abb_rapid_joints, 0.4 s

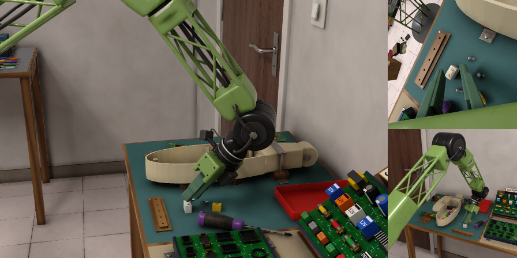R joints 16 52 91 6 73 30, 779 -188 830, -54 26 -80, 69 68 -25, 28. Torso joints 593. Base. Camera 583 -1249 1414, 18 92 -36, 98 -19 0
MoveAbsJ [16.4,51.9,91.1,5.8,73.4,30.3], vmax, fine, tool0;
g_MoveTo 27.6;
Set_torso [593.5];
Set_base [0.0,0.0,0.0];

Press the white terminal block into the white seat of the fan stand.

MoveAbsJ [16.5,43.9,105.6,7.3,41.6,56.4], vmax, fine, tool0;
Set_base [0.0,-0.1,0.0];
